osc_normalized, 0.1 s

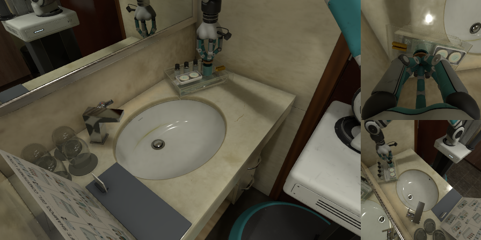R 666 -199 945, 0 1 -100, 91 42 0, 8, tips 0 -12 146, 11 -4 145, 7 10 146, -7 10 146, -11 -4 146. Base. Camera 149 565 1416, 50 -54 -68, -76 -65 -4

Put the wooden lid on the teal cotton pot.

[0.007, 0.003, -0.019, 0.006, -0.013, 0.000, 1.00, 0.000, 0.000, 0.000, 0.000, 0.000, 0.000, 0.000, 0.000, 0.000, 0.000, 0.000, 0.000, 0.000, 0.000, 0.000, 0.000, 0.000, 0.000]
